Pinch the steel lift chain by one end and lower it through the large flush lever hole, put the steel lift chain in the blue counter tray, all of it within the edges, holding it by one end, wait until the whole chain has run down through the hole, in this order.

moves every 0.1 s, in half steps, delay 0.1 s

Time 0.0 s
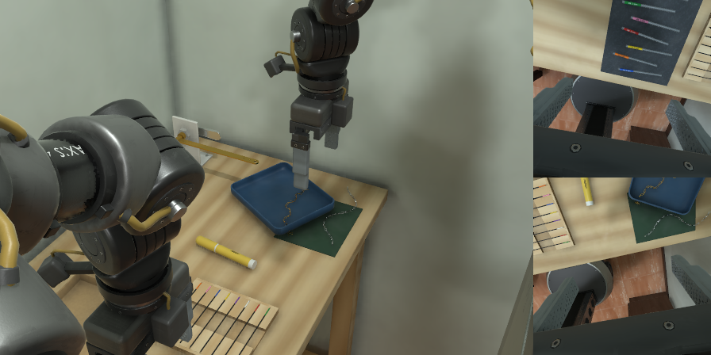C536 R519637449500600500543500590110e574538447 L470640355500600500543500590110e458540301

hold
R500506500 L500506500
R500520500e500518500 L500520500e500520500
R500536500e500538500 L500536500e500536500
R500548500e500548500 L500548500e500548500
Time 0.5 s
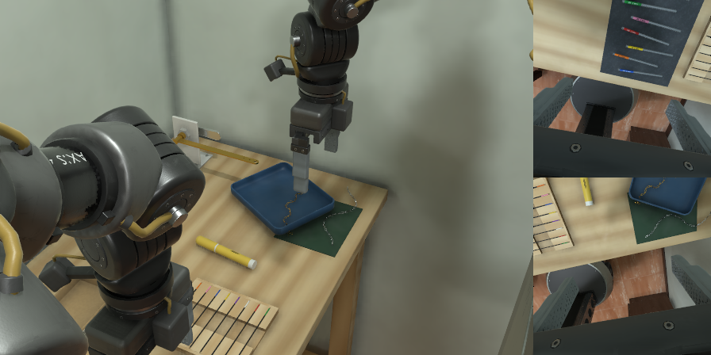C536 R519639449500600500543500590110e573539447 L470643355500600500544500590110e458542302

R500548500e500548500 L498548500e500546500
R500542500e502544500 L500542498e500544498
R500526498e502532500 L500528498e502530498
Le502512498
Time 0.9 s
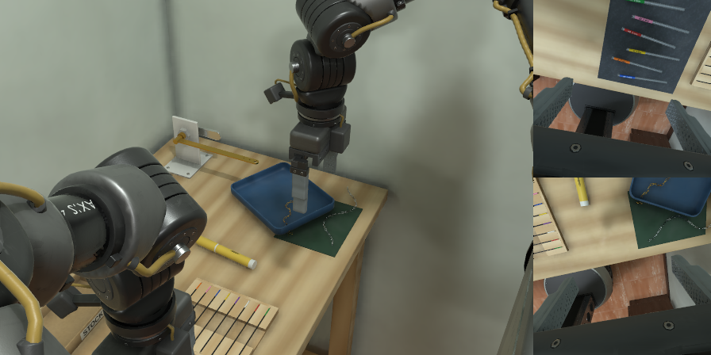C536 R519649449500600500543500590110e573549447 L470652355500600500544500590110e458551302

hold
hold
R500502500
hold
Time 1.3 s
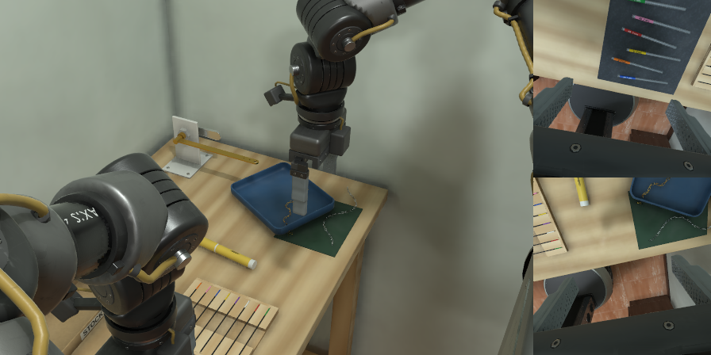C536 R519649449500600500543500590110e574551447 L470653355500600500544500590110e458553301

R500502500500500500460
R502504502500504500460
R505510503500508500460
R508520509500514500460
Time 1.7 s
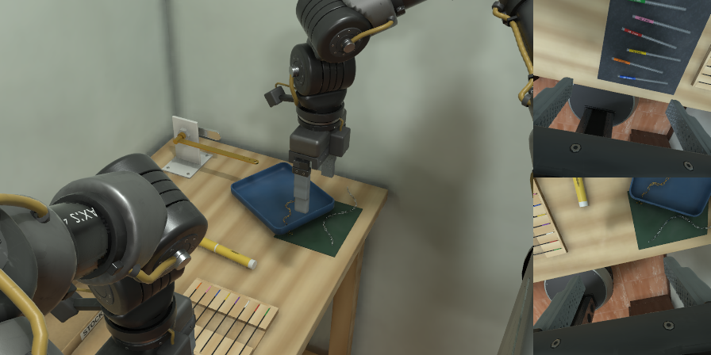C536 R519650449500600500545500589086e574551447 L470653355500600500544500590110e458553301

R512530512500522500460
R515538518500530500460
R518544519500534500500
R516546520500536500500
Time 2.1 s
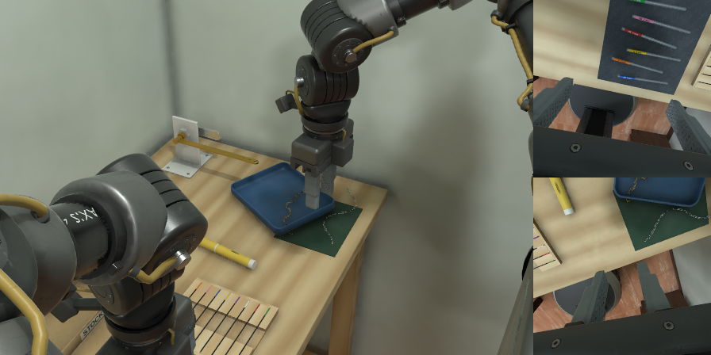C536 R521656452500600500559500581029e575555449 L470653355500600500544500590110e458553301

R518546519500536500500
R518546519502534500500
R518548519502536500500
R516546520500534500500
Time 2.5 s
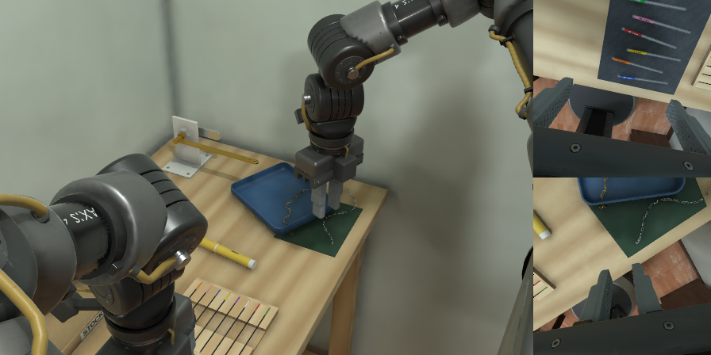C536 R525666456501600500577500564025e576561451 L470653355500600500544500590110e458553301

R518546519500534502500
R515550518500530502500
R512552512500522500500
R507550507500514500500
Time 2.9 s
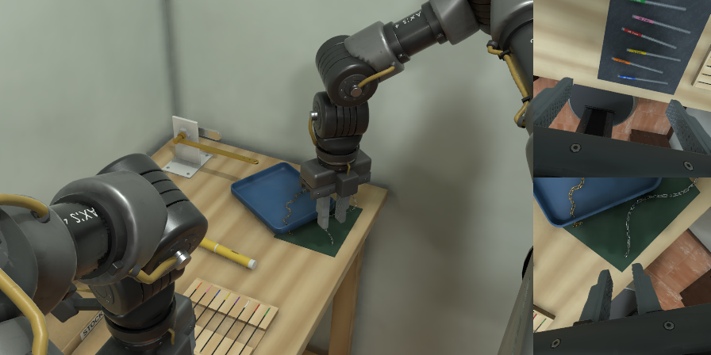C536 R528675460500600500589500545025e577567453 L470653355500600500544500590110e458553301

R503546504 L500500500
R500534500
R500520500
R500508498
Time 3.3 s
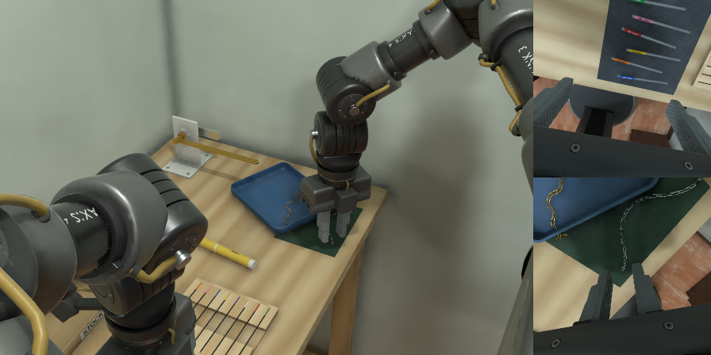C536 R528684460500600500591500541025e574572454 L470653355500600500544500590110e458553301

hold
hold
hold
R500500500
R500504500
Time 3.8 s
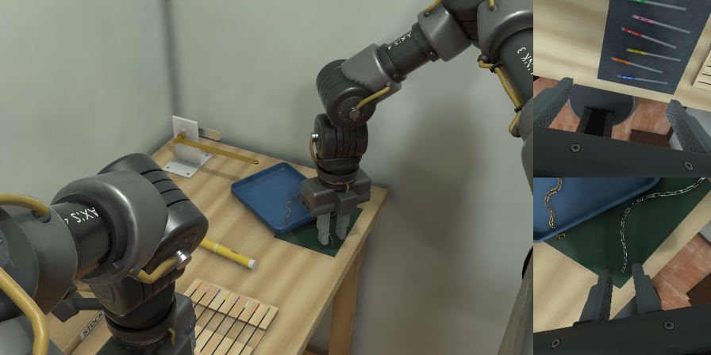C536 R528684460500600500591500542025e574573454 L470653355500600500544500590110e458553301

R502508500
R502508500
R502508500
R500508500
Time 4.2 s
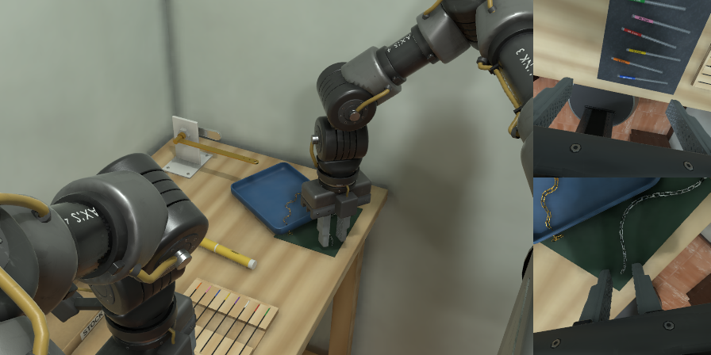C536 R529686460500600500591500542025e574574455 L470653355500600500544500590110e458553301

R500508498
R500506498
R500506500
R500504500
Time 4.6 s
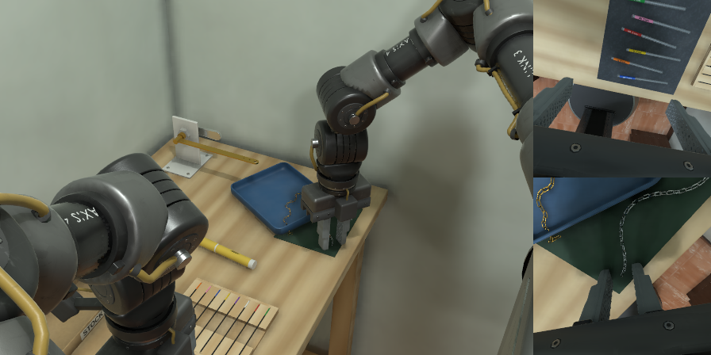C536 R529687460500600500591500542025e573574455 L470653355500600500544500590110e458553301

R500504500
hold
R500500500
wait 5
R500500500500500500496
hold
hold
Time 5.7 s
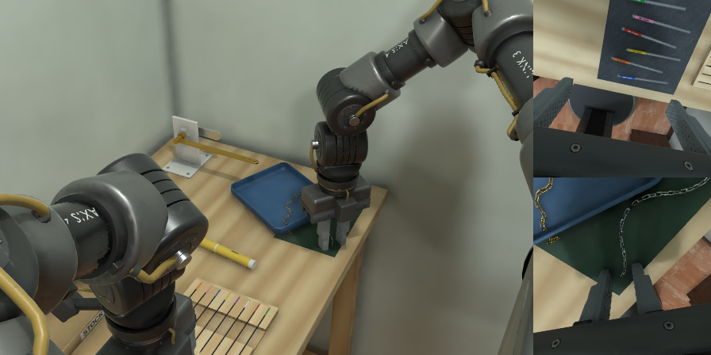C536 R529688460500600500591500542025e573575455 L470653355500600500544500590110e458553301

hold
R500500500500500500496
hold
R500500500500500500496
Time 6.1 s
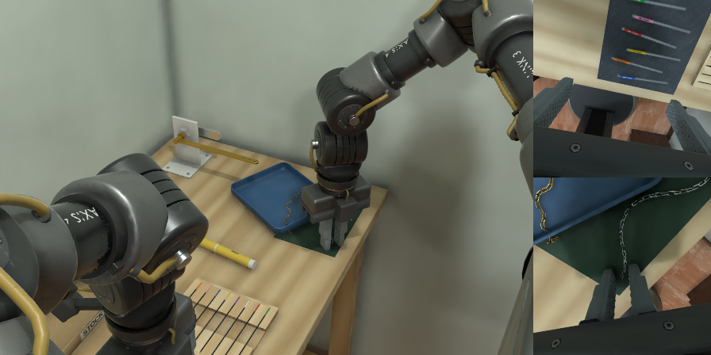C536 R529688460500600500591500542017e573575455 L470653355500600500544500590110e458553301

hold
R500500498500500500497
hold
R500500498500500500497
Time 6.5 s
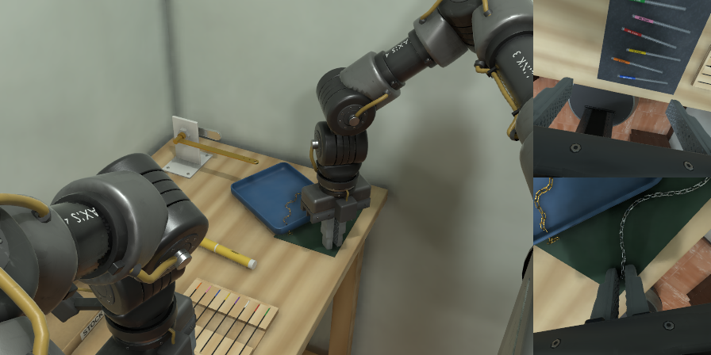C536 R529688460500600500591500542009e573575455 L470653355500600500544500590110e458553301

R500500500
R500500500500500500497
hold
hold
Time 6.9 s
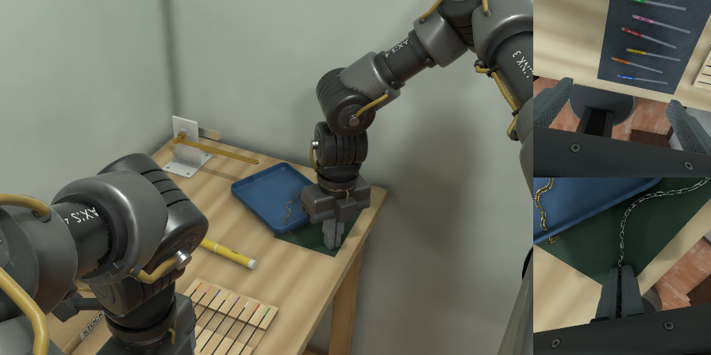C536 R529688460500600500591500542002e573575455 L470653355500600500544500590110e458553301

R500496500
R500492502
R503474508500500500505
R504452511
R505430519502496500500
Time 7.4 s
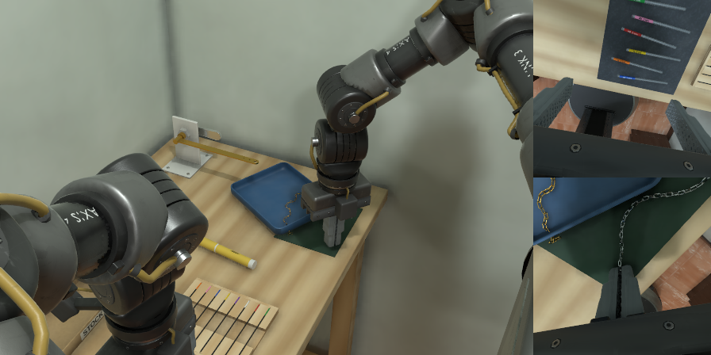C536 R529686461500600500591500542002e574574455 L470653355500600500544500590110e458553301

R508418525504490499505
R512418532504484499500
R513426538506478499500
R514438546508474499500
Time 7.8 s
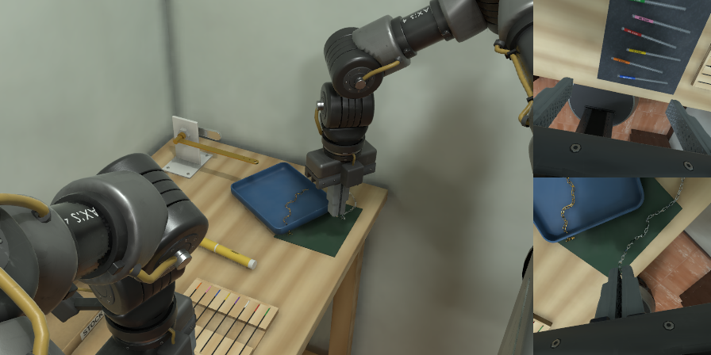C536 R530671466499600502588500547003e581566453 L470653355500600500544500590110e458553301

R515446550508470499500
R515450550510468498500
R514450548510468498500
R511448543510468498500
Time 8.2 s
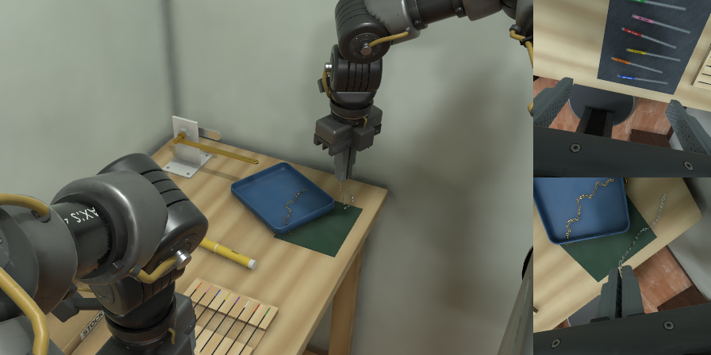C536 R533659475499600507577497564003e585561451 L470653355500600500544500590110e458553301

R510446537510466498500
R509448529510466498500
R508452523510466498500
R505460515510468498500
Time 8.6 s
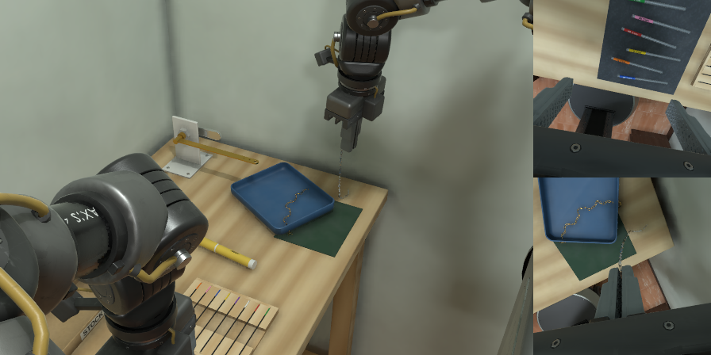C536 R535649483497599513560491579003e589556449 L470653355500600500544500590110e458553301

R504466510510468500500
R503472506508468501500
R501474504508466499500
R501472504508466499500
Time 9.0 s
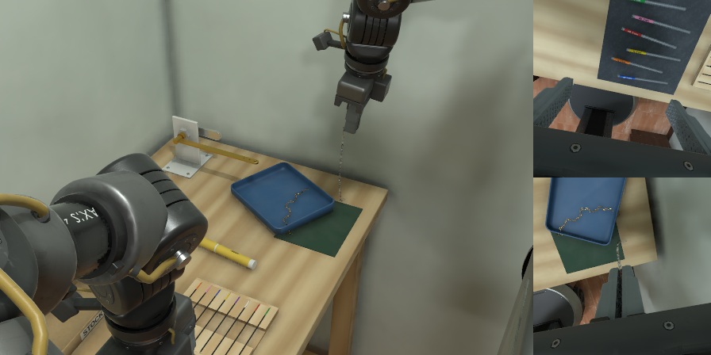C536 R536642486494598518541486590003e593553447 L470653355500600500544500590110e458553301

R500470502510468498500
R496464503510468500500
R493458505510468500500
R483450509508470501500
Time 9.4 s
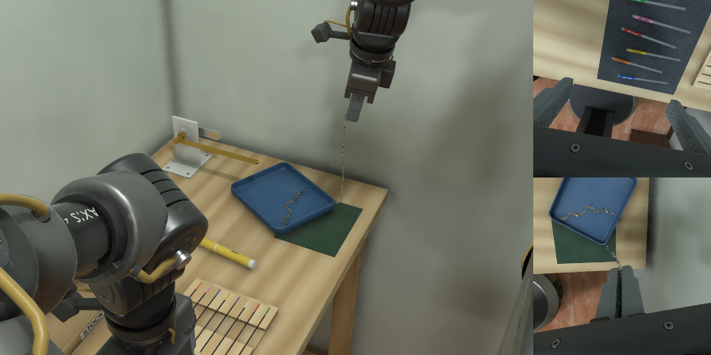C536 R536636486490597522519480596003e597551446 L470653355500600500544500590110e458553301

R473446511506474499500
R460444513504480499500
R448446515504486499500
R438448519504492499500
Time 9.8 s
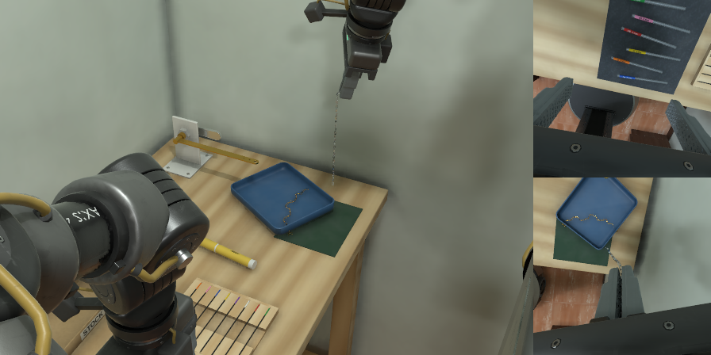C536 R531625488485596524501476597003e595545443 L470653355500600500544500590110e458553301

R429454522502496500500
R421464524
R417478524
R421490522
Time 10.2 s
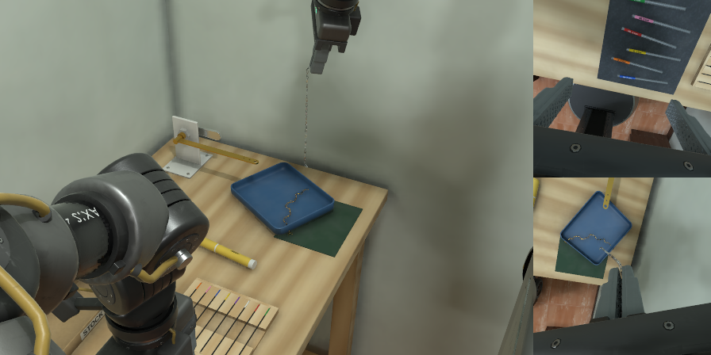C536 R518616493485596525497474597003e579539441 L470653355500600500544500590110e458553302

R428496520
R440498516
R451498512
R465498510
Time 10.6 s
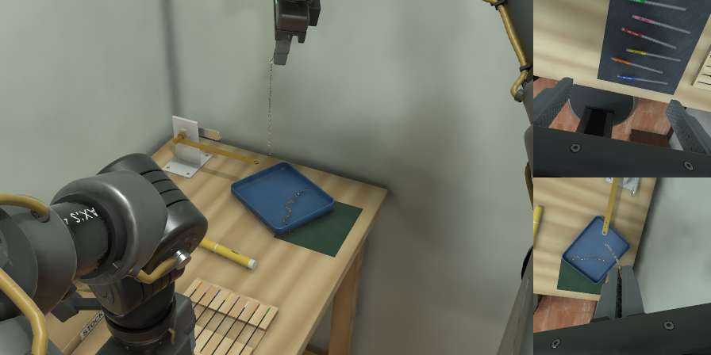C536 R503615497485596525497474597003e562540439 L470653355500600500544500590110e458553301

R477498506
R487498504
R492500503
hold
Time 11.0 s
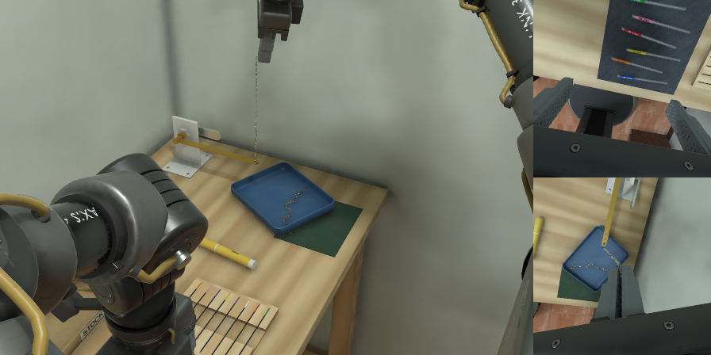C536 R497615498485596525497474597003e556541438 L470653355500600500544500590110e458553301

hold
hold
hold
hold
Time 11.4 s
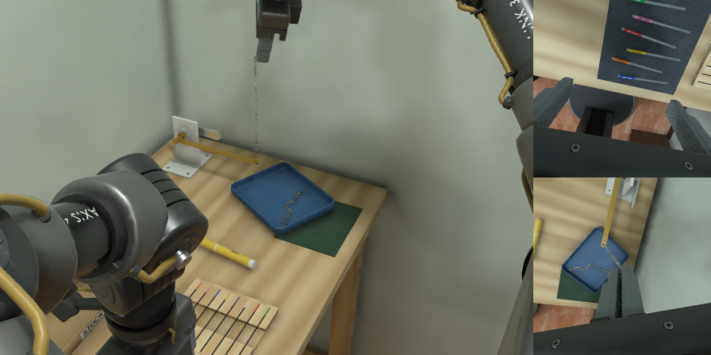C536 R497615499485596525497474597003e555541438 L470653355500600500544500590110e458553301

hold
hold
hold
hold
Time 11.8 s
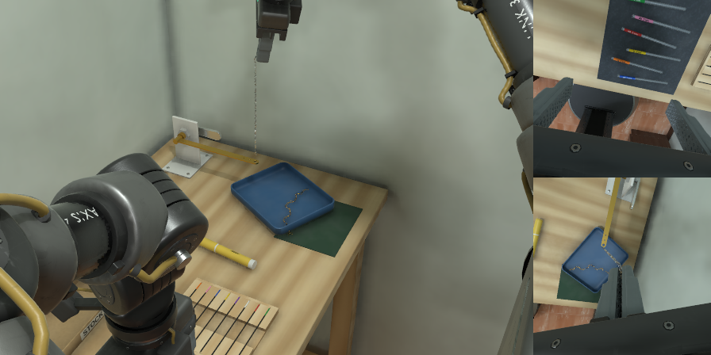C536 R497615499485596525497474597003e555541438 L470653355500600500544500590110e458553301

hold
hold
hold
hold
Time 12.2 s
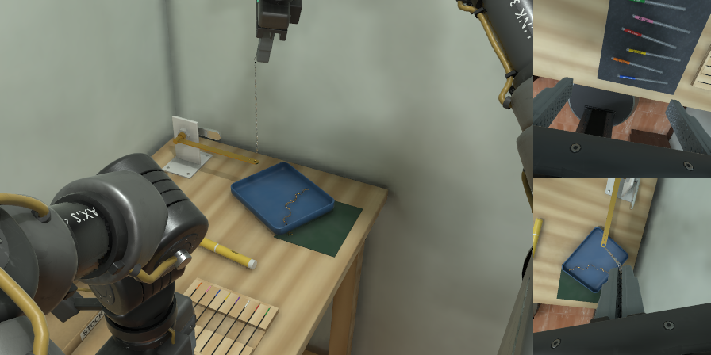C536 R497615499485596525497474597003e555541438 L470653355500600500544500590110e458553301

hold
hold
hold
hold
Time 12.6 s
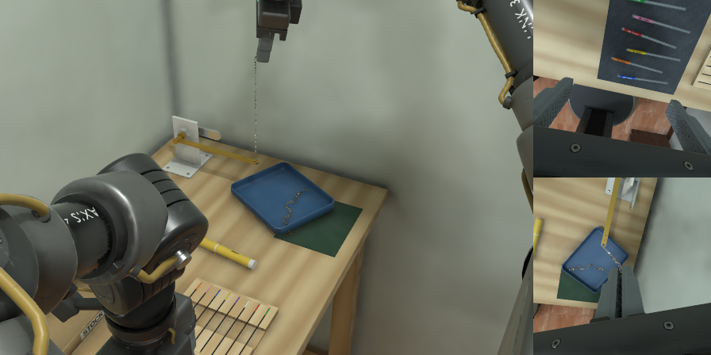C536 R497615499485596525497474597003e555541438 L470653355500600500544500590110e458553301

hold
hold
hold
hold
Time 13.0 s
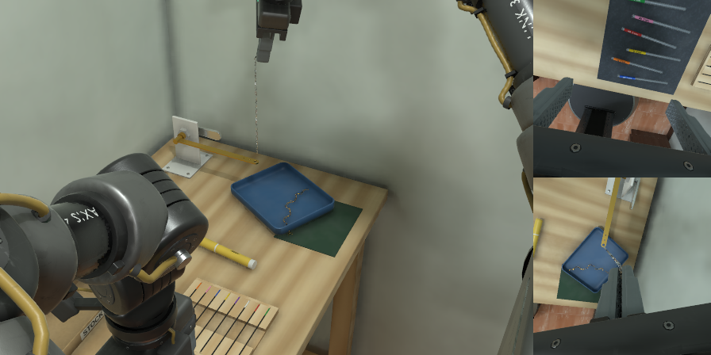C536 R497615499485596525497474597003e555541438 L470653355500600500544500590110e458553301

hold
hold
hold
hold
